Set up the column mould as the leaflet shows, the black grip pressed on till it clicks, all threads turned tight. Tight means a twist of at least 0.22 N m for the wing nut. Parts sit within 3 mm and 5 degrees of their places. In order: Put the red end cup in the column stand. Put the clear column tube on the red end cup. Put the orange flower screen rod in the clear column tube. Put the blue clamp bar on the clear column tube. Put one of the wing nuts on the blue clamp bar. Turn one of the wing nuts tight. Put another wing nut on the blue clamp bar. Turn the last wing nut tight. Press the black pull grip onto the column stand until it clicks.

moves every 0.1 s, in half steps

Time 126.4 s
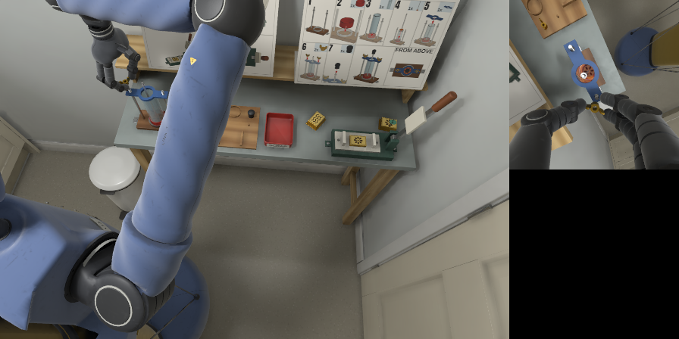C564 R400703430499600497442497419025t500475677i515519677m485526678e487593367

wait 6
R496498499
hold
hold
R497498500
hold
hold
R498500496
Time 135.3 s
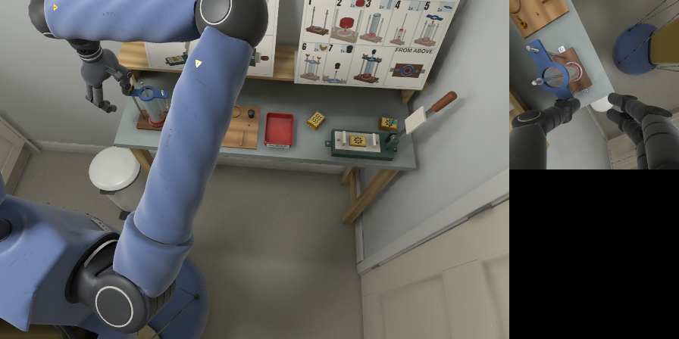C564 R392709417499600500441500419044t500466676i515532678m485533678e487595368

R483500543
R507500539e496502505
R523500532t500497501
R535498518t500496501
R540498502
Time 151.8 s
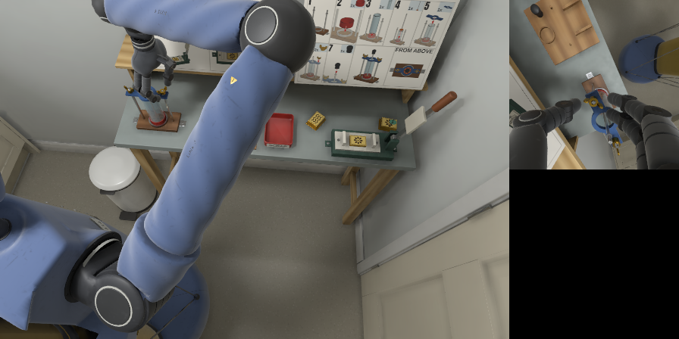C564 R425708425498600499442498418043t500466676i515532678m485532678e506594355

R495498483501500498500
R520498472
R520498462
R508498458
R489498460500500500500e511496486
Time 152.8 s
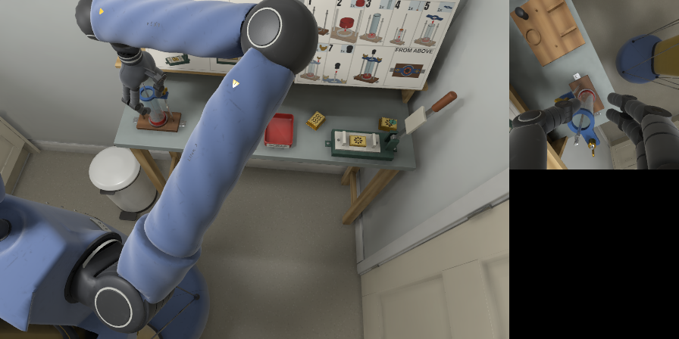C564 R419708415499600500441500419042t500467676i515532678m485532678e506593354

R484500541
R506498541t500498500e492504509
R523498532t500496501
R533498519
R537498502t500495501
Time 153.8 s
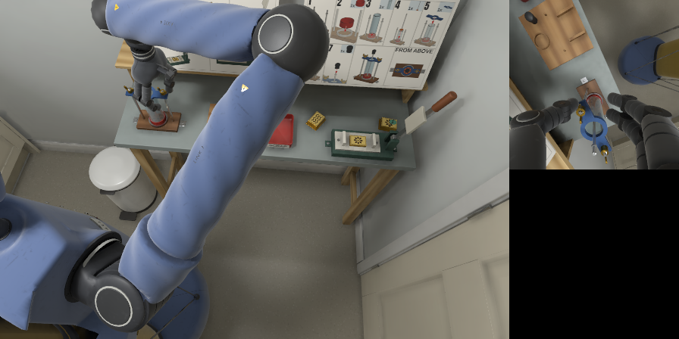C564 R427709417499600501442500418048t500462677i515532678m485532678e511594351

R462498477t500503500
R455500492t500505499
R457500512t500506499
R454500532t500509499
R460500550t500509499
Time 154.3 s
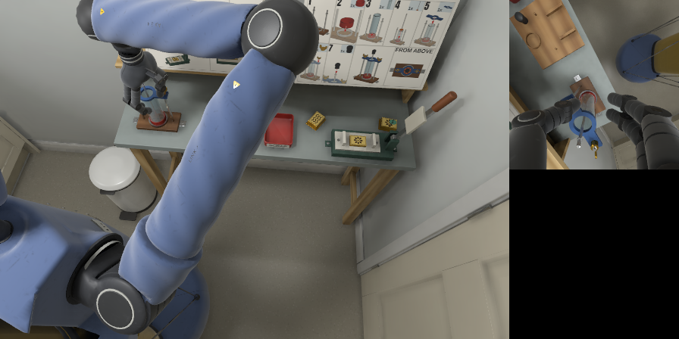C564 R419708415500600500439500421042t500467676i515532678m485532678e505593355

R487504548
R518500535t500499500e508506499
R538498520t500497501
R543496504t500495501
R539498490t500494501
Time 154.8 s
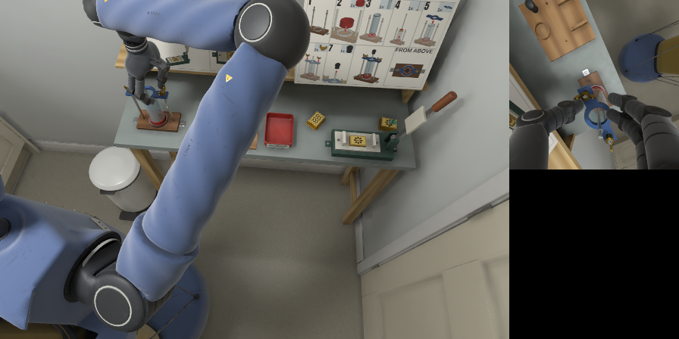C564 R423709424499600500442499418039t500470676i515532678m485532678e506594355

R527498476t500494501
R515498463t500496501
R497498459
R480498461e503494493
R465498474t500502499e489494504
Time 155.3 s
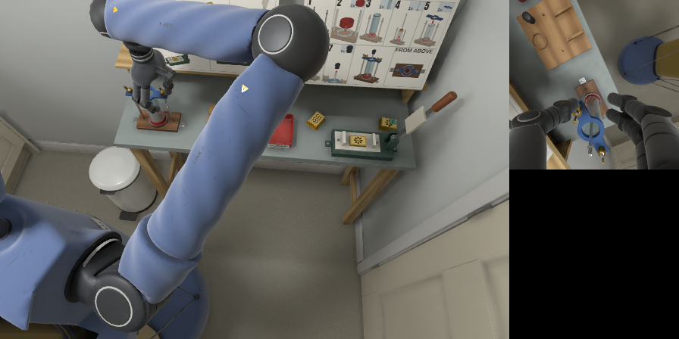C564 R426709416499600501442500418047t500462678i515532678m485532678e511593350

R456500487t500504499e480498515
R455500507t500506499
R456500526
R469502542t500503499
R490502544
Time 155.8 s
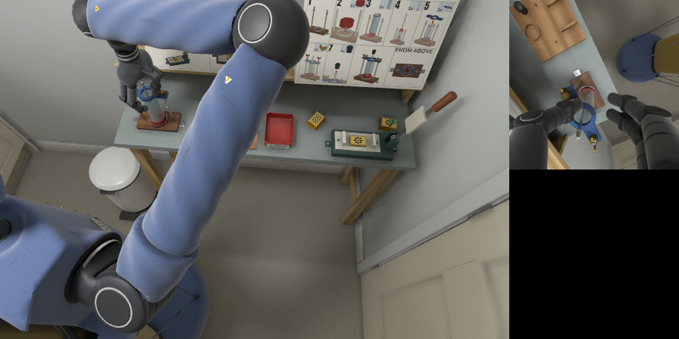C564 R417709418499600500441500419040t500469676i515532678m485532678e503593356

R514500537t500498500
R530498527t500497501
R538498510t500496502
R538498495t500495502e528500479
R532498477
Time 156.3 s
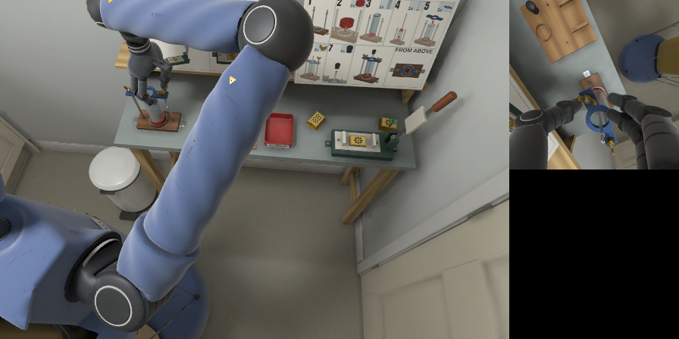C564 R424709423498600500442499418042t500467677i515532678m485532678e507594355

R521496465t500497500
R502498460
R483498461
R468498469
R460498483t500504499
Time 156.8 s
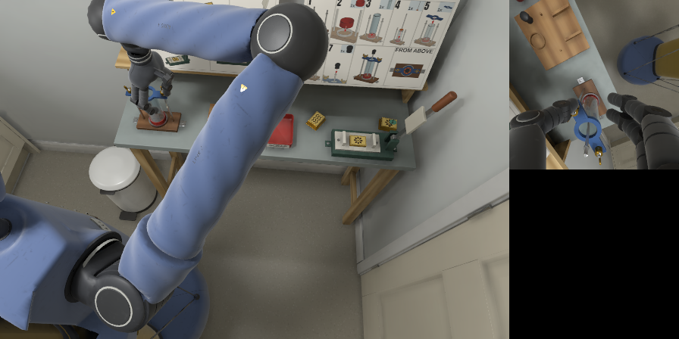C564 R424709414499600501442500419048t500461677i515532678m485532678e510593351

R455500502t500505499e475498521
R455500520t500506499e470500527
R460500540t500506500e473506530
R482502545e485508521
R508500540t500499501
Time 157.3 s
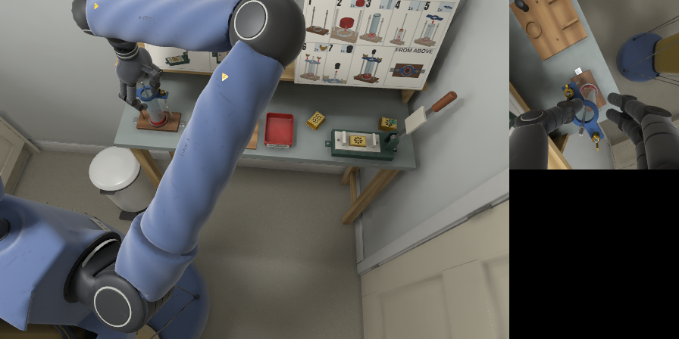C564 R416709420499600500442499419039t500470676i515532678m485532678e503593357

R527498530t500497501
R537498515t500495501
R536498503t500495501
R523498498t500495501
Rt500496500
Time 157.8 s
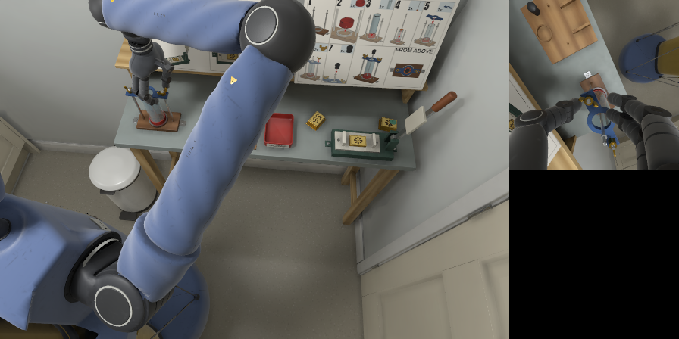C564 R425709424498600500442499418043t500466677i515532678m485532678e507594355

Rt500497500
hold
Rt500501500
R498498493
R500498487t500502500
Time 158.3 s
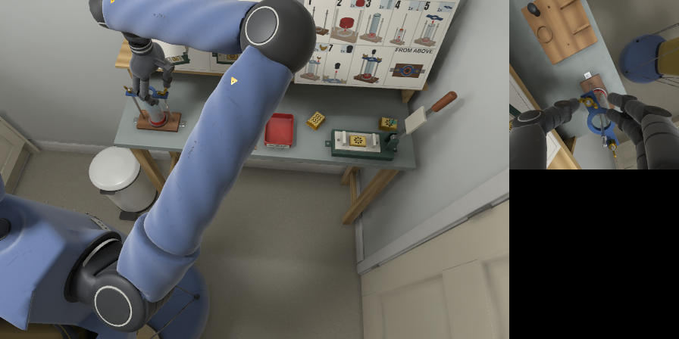C564 R425709424499600500442499418045t500464677i515532678m485532678e507594355

R501498483
R501498480t500503499
R500498482t500504499
R497498485t500506499
R494498485
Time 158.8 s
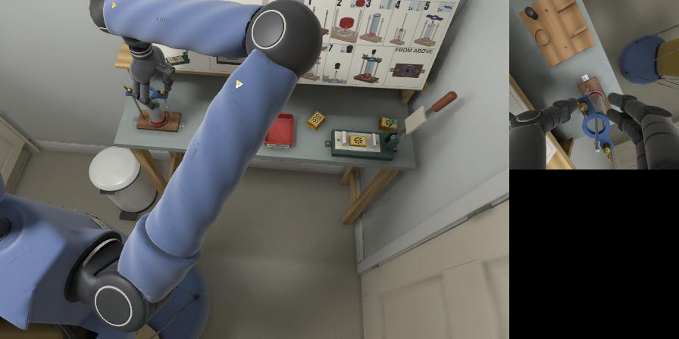C564 R425709420499600501442500418048t500461677i515532678m485532678e509594353

R494498485t500508498
R494498485t500510498
R494498485t500512498
R493498487t500514497
R493498487t500516497
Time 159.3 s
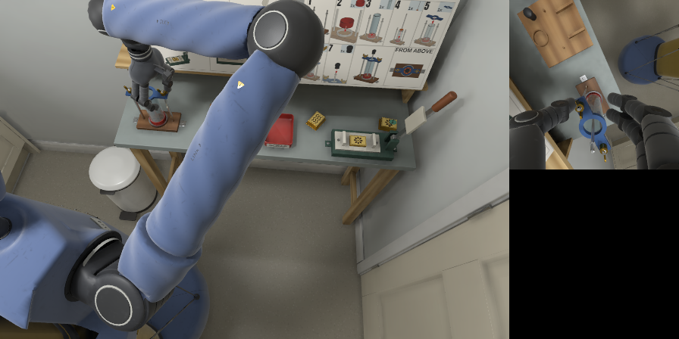C564 R425709418499600501443500418051t500458678i515532678m485532678e510594352

Rt500518496e501500498
Rt500520496
Rt500522495
Rt500523495
Rt500525494
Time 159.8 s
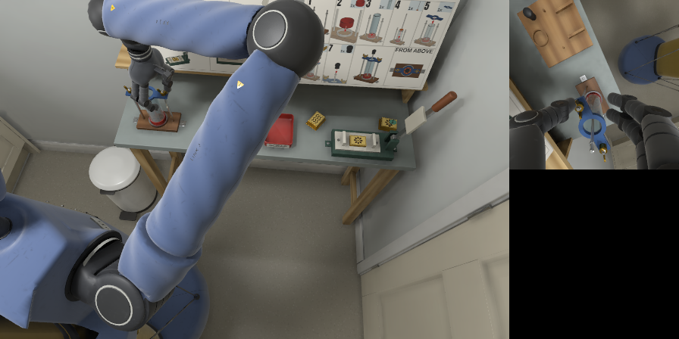C564 R425709418499600501443500418051t500458678i515532678m485532678e510593351

Rt500526494
R496500492t500527493
R502500501t500527493
R507496508t500527492
R507488508t500525493
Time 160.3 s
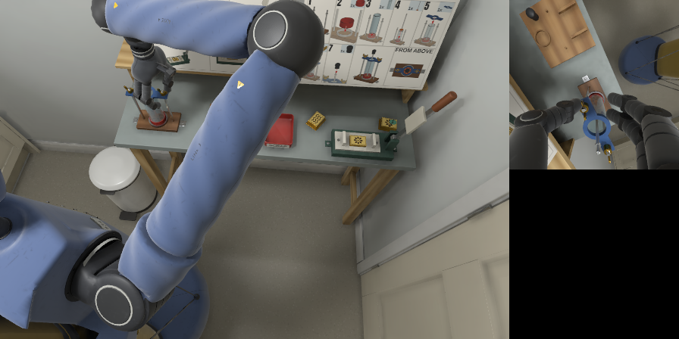C564 R426709420499600500443500418041t500468676i515532678m485532678e510594352

R505478504t500509497i500495500m500494499
R504468498t500498500m500494500
R510468498501504498500t500493501
R531484500500508500500t500498502i500499500m500499500e516496480
R554502503500512500500t500509498i500495498m500495498
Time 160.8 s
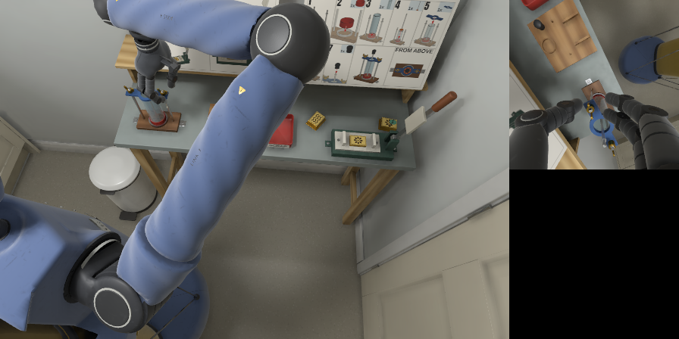C564 R432704420499600500439499421034t500471676i515527678m485527678e511592348

R576518505500516500500t500504501i500498500m500499500
R587530507500520500500t500505499i500494499m500493499
R591540509498524499500t500497502i500502501m500501501
R587546514498524499500i500501501e545536485
R584550517501526498500t500497501e543538488
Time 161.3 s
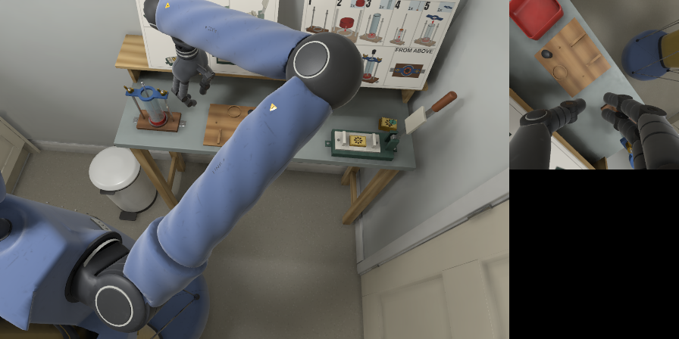C564 R454713423498600500426498433027t500474676i515525678m485524678e525600342

R584552517501526498500e544540490
R584552514501526498500
R583552516500528497500
R584552517500528497500
R583550516501528498500
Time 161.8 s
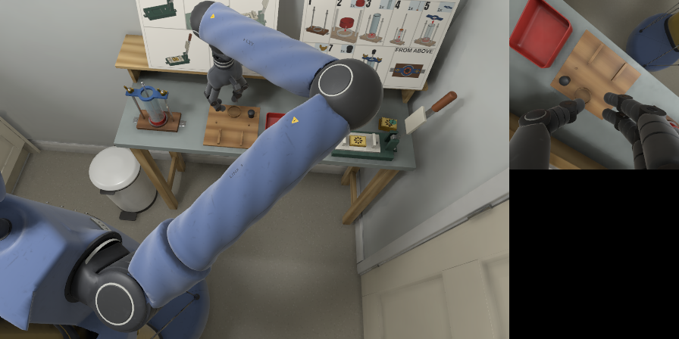C564 R480729428498600500410498456030t500473677i515526678m485525678e536611340

R575546512501526498500e532538490
R566538510501522498500
R555530509501520498500
R545526508501516498500
R532518505501512498500
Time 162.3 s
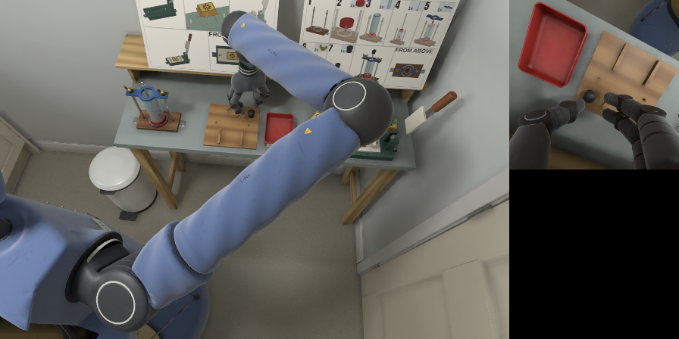C564 R495739431498600500404498473030t500473677i515526678m485525678e543619338

R520510504501508498500
R507504501
R500500500
hold
hold
hold
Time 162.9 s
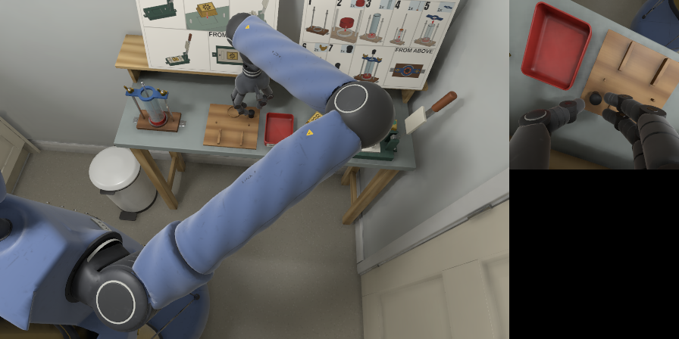C564 R498741432499600501403499476030t500473677i515526678m485525678e544621337

R500512500500502500500
R500528500
R500536500e501520514
R497532500500500500500
R498516499
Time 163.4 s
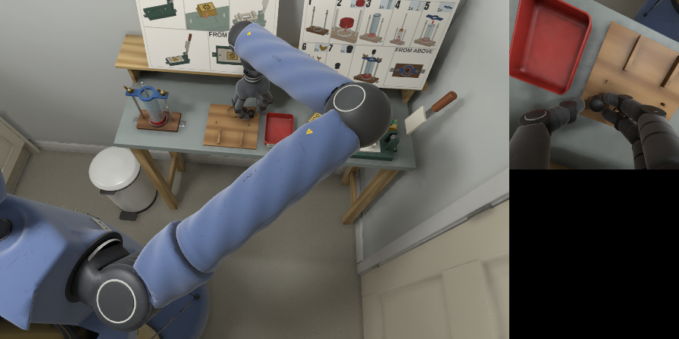C564 R499749432498600500403498477030t500473677i515526678m485525678e544624339

R498504499
R498496499500500500500
Rt500505500i500496500m500496500
Rt500508500i500493500m500493500
Rt500504499i500497499m500497499
Rt500503500i500497500m500497500
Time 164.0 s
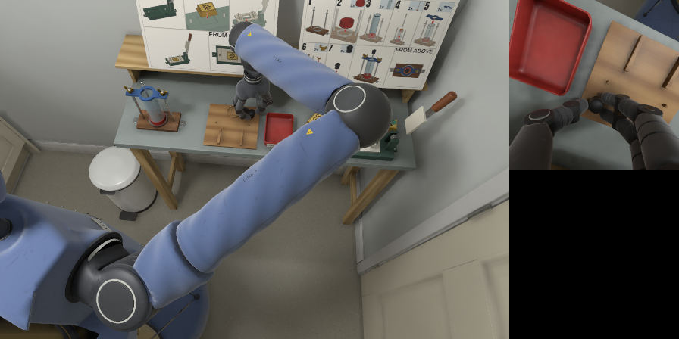C564 R499749432498600500403498477020t500478677i515521678m485521678e545625339

Rt500505500i500495500m500495500
Rt500504500i500496500m500496500
Rt500499500i500499500m500495500
Rt500503499i500498499m500498499
Rt500508497i500495498m500496498
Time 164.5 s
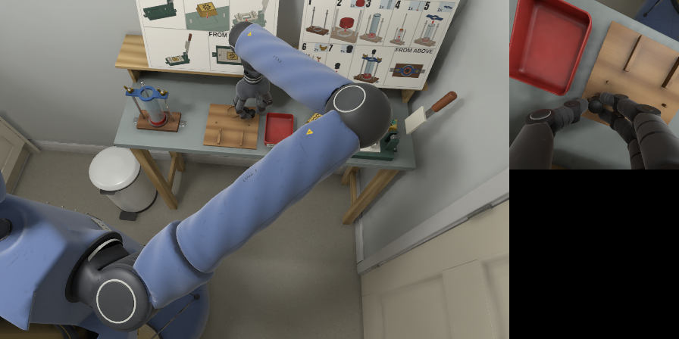C564 R499748432498600500403498477017t500479677i515519678m485518678e545625339

Rt500510496i500494498m500495498
Rt500507497i500495498m500496498
Rt500507497i500494498m500495498
Rt500507498m500494498
hold
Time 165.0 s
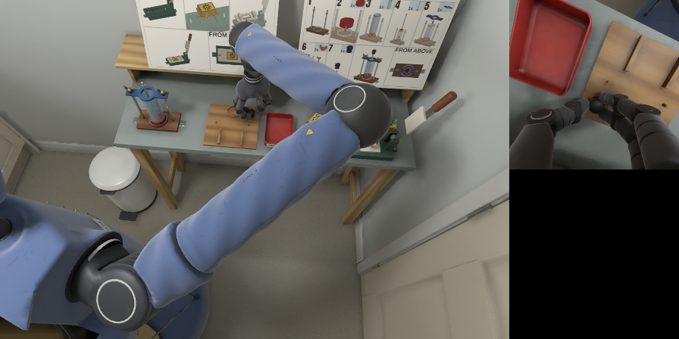C564 R499749432498600500403498477014t500481676i515519678m485519678e545625339

hold
R496480499t500508497
R494462498
R483450499
R470450499i500493498m500493498
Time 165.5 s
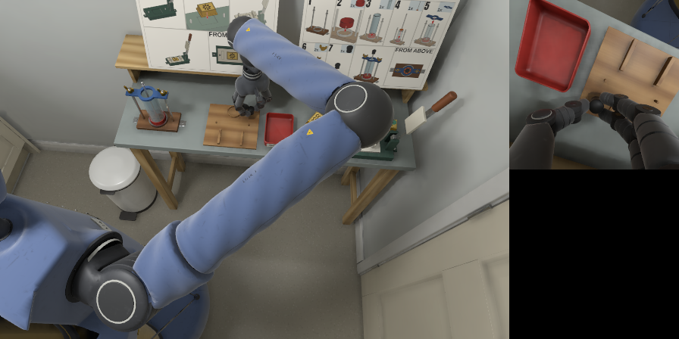C564 R498744432498600500403498477014t500481676i515519678m485519678e544622338

R448448501500502500500t500508497e476472511
R429446499
R416444499498502499500
R413440499t500509497
R412440501499502502500i500492497m500492497e463468524
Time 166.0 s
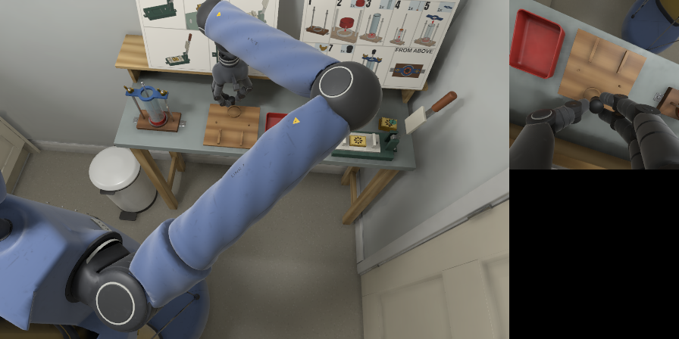C564 R482729432499600500402499479014t500481676i515519678m485518678e536613342

R413440499e462466521
R412440498500502500500e460468521
R412442498500504500500e446452516
R410442499e437440511
R413442499499502502500e444450511
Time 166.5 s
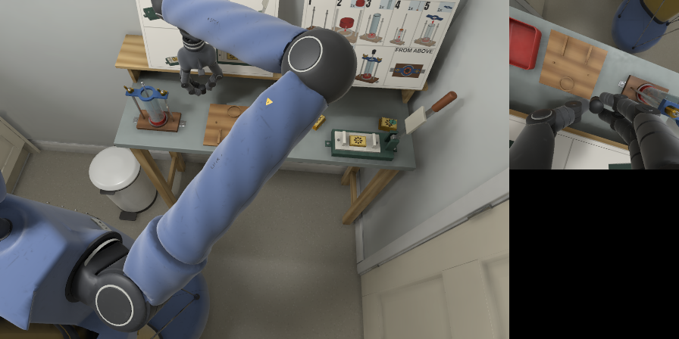C564 R459714432499600500402499481014t500481676i515518678m485518678e521599346

R420450497499502502500e457470514
R430458497e466480513
R443466497e473486511
R451470497500502500500e477490510
R461476497e484492507
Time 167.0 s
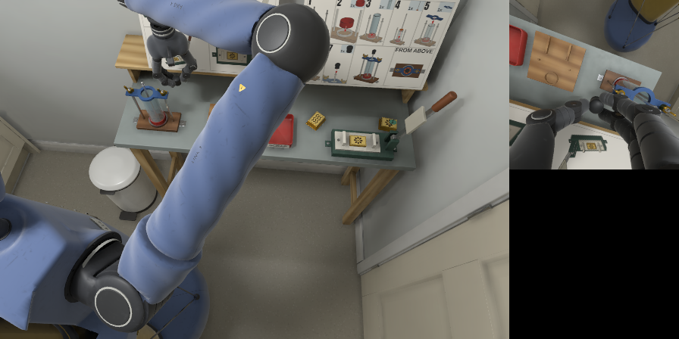C564 R439702431499600500402499482014t500481676i515518678m485518678e511593349

R468482498e487494507
R463480498499502502500e485494509
R453476498e478492511
R440470498500502500500e469488513
R430470497e462488518
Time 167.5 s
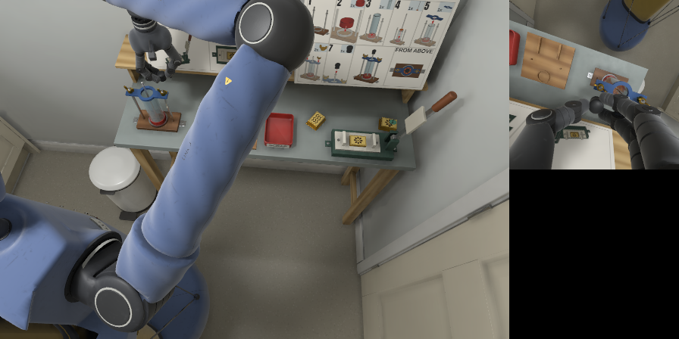C564 R428696430499600500401499484014t500481676i515518678m485518678e504589352

R433478497500502500500e464492519
R443486497e472496519
R458492497e481500513
R471498497e488502511
R483500499
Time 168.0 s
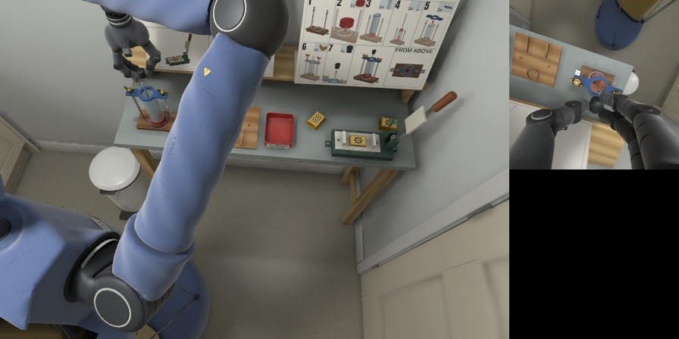C564 R415693430499600500401499485014t500481676i515518678m485518678e496587356

R490498500
hold
hold
hold
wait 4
R498498496t500516493i500488496m500488496
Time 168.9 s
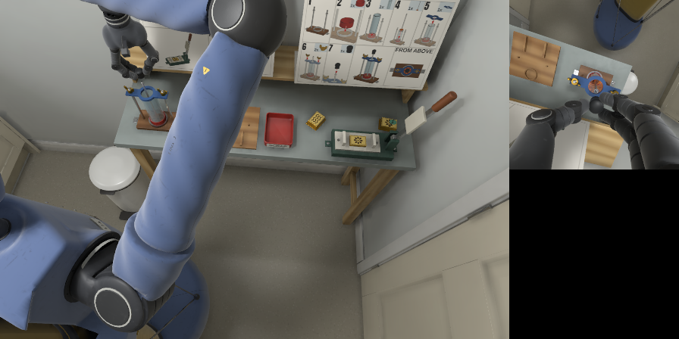C564 R414693430499600500401499485014t500481676i515518678m485518678e495587356

R496500492502500501500t500523489i500483493m500483493
R498502490t500523489i500482493m500482493
R499504489
R499504489
R499504489
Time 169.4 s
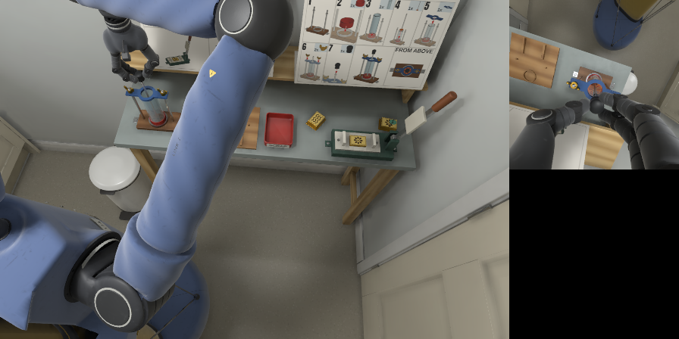C564 R414694427498600500401498485012t500483676i515518678m485518678e498588355

R498506490
R498508493
R497508495
R497508497
R497508500
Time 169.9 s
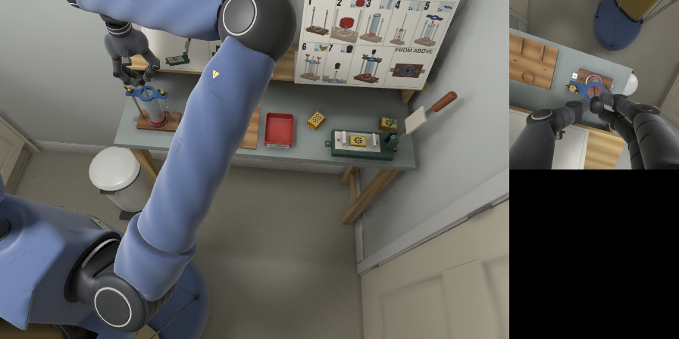C564 R414697426498600500401498485012t500483676i515518678m485518678e499589356

R497510500
R497510497
R497508497502500501500
R497508500
R497510500500500500500
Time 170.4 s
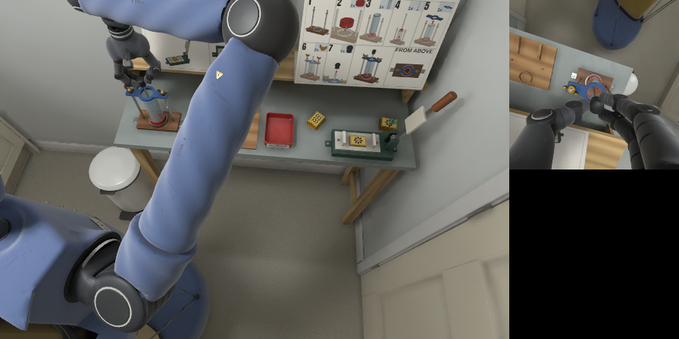C564 R414699426497600501401497485012t500483676i515518678m485518678e500591357

R497514500
R497520500
R498520499
hold
hold
hold
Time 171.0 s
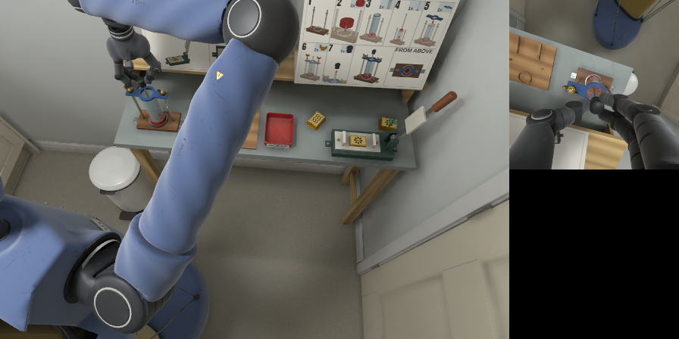C564 R414700426497600501401497485012t500483675i515518677m485518677e500592357

R497508497500500500500
R497500497t500517493i500487495m500486495e504498495
R498500499t500506498i500495499m500495499
R497500497t500499500i500501500m500501500
Rt500498500i500502500m500502500
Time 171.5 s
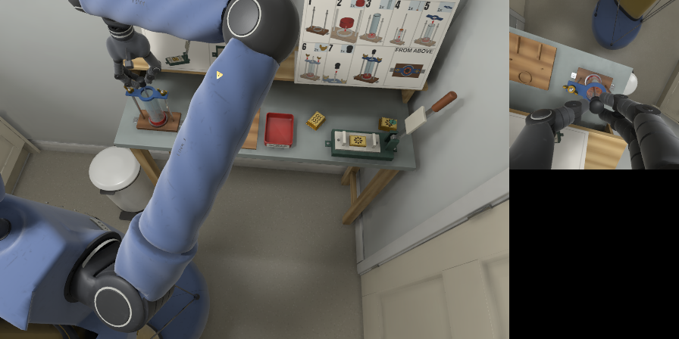C564 R414699426497600501401497485015t500481676i515519678m485519678e500591356

Rt500497500i500503500m500503500
Rt500496500i500504500m500504500
Rt500493500i500506500m500506500
Ri500505500m500505500
Rm500503500
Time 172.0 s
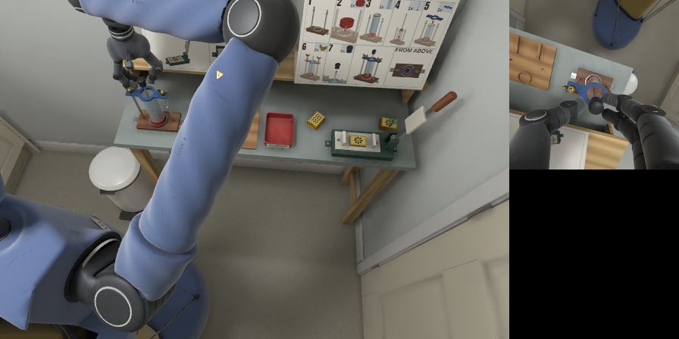C564 R414700426497600501401497485028t500474676i515525678m485525678e500591357

hold
R498496499
R497480500
R497462500
R496444499
R494430498e489470473
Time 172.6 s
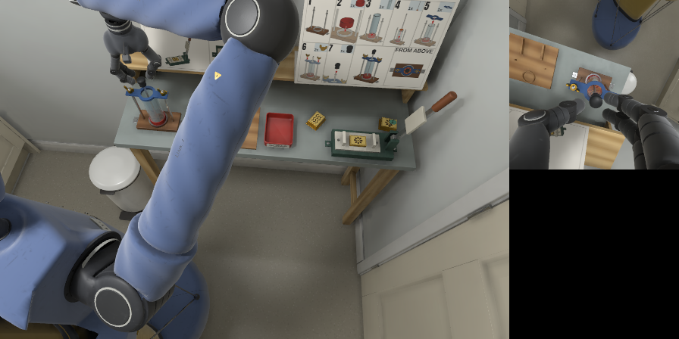C564 R414692426497600501401497485030t500473676i515526678m485526678e499588354

R494420498e481462469
R493416499e477460468
R493432499e471456466
R494454501e469458465
R496476499e480474476
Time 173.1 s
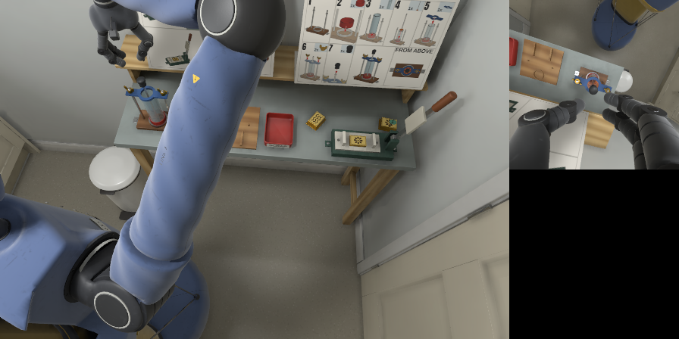C564 R413675426497600501401497485030t500473676i515526678m485526678e493576344

hold
hold
hold
hold
hold
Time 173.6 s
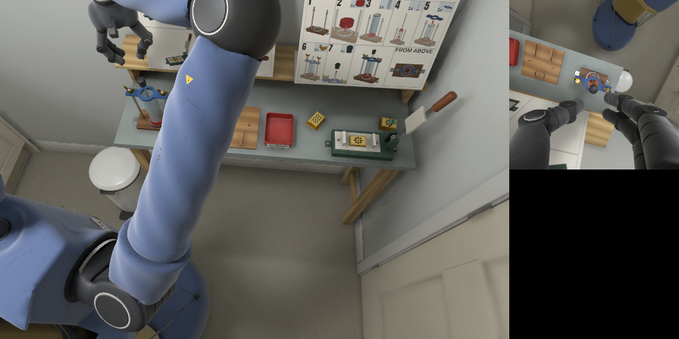C564 R413673426497600501401497485030t500473676i515526678m485526678e492575343

hold
hold
hold
hold
hold
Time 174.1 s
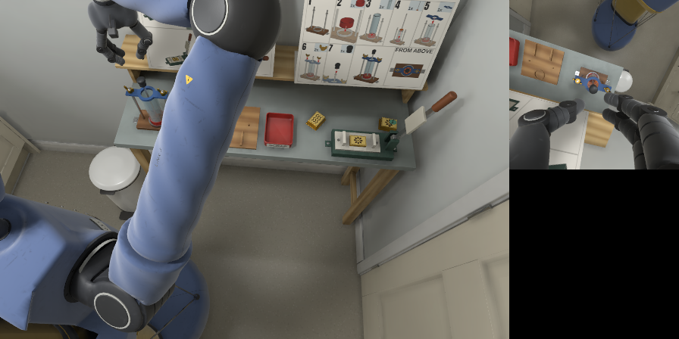C564 R413673426497600501401497485030t500473676i515526678m485526678e492575343

hold
hold
hold
hold
hold
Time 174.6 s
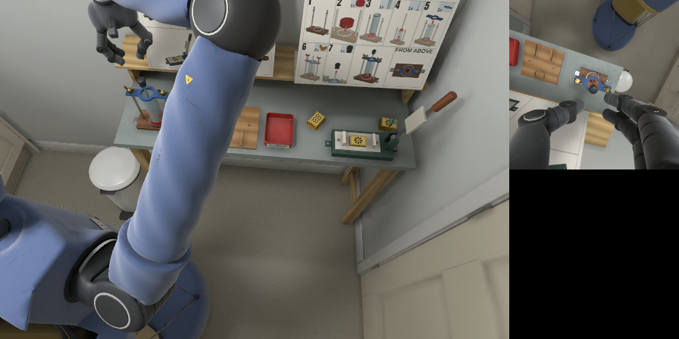C564 R413673426497600501401497485030t500473676i515526678m485526678e492575343

done
